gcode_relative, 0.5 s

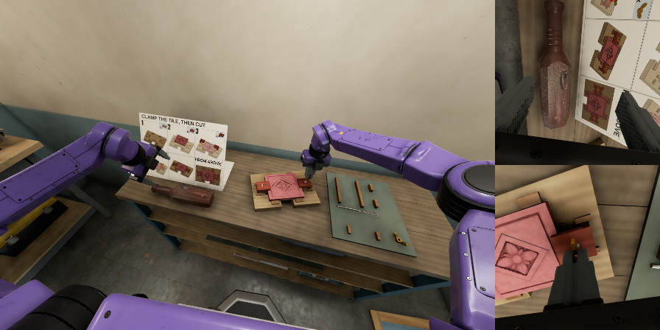R 604 -182 112, 0 -1 -100, 13 -99 1, 3. L 471 382 205, 39 1 -92, 90 -21 38, 94. Base. Camera 130 12 649, 67 10 -73, 14 -99 0

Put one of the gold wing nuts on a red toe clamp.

T1 G91 G1 X-2.1 Y0.6 Z-9.5 A0.5 B0.1 C0.5 S0.0
